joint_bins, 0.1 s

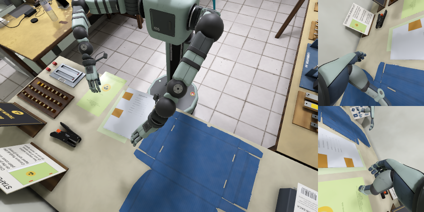R joints 96 63 81 111 34 7 -85, 542 -183 918, 22 15 -97, 74 62 26, 49, tips 13 9 105, 18 71 105, 3 71 105, -10 71 102. L joints 125 16 14 68 -2 -34 -43, 652 203 955, -7 5 -100, -82 57 8, 81, tips 13 31 89, 18 -110 90, 3 -111 91, -11 -111 88. Torso joints 684. Base. Camera 809 389 1606, -39 -28 -87, -48 87 -6

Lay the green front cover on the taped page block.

129 138 127 141 129 140 137 132 128 130 128 128 125 128 128 125 128 128 130 128 128 128 128 128 128 128 128 255 128 128 128 128 128 128 128 128 128 128 128 128 128 128 128 128
